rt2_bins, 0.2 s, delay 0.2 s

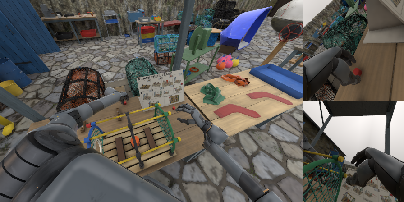R 499 26 247, 5 92 -39, 34 35 87, 47, tips 16 15 123, 26 78 125, 6 79 125, -15 79 121. L 597 522 38, 0 1 -100, -100 -8 0, 45, tips 17 -16 123, 26 -77 125, 6 -77 125, -15 -78 121. Base. Camera 122 33 739, 61 28 -74, 42 -91 0

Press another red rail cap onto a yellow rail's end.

0 128 128 128 128 128 128 128 128 128 128 128 128 128 128 128 128 128 128 128 128 129 123 128 129 128 168 128 126 128 128 130 128 128 130 128 129 131 128 128 128 128
